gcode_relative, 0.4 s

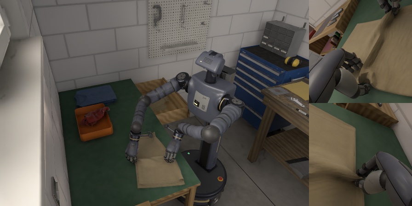R 648 -62 185, -2 -1 -100, 82 58 -2, 0, tips 13 37 124, 22 51 126, 4 52 128, -12 47 121, -28 49 109. L 455 60 184, 10 3 -99, -94 -32 -11, 44, tips 15 -17 124, 21 -75 125, 4 -76 125, -13 -76 122, -27 -77 109. Base. Camera 1172 766 1333, -52 -63 -58, -77 63 1

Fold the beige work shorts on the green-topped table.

T2 G91 G1 X4.5 Y1.9 Z-0.7 A0.5 B-1.7 C-0.1 S6.5
T2 M100 (thumb) 2.7 -23.7 -7.2
T2 M100 (index) -1.0 11.5 -2.9
T2 M100 (middle) 0.0 5.8 -2.4
T2 M100 (ring) 0.0 4.8 0.1
T2 M100 (little) -0.1 4.2 0.1
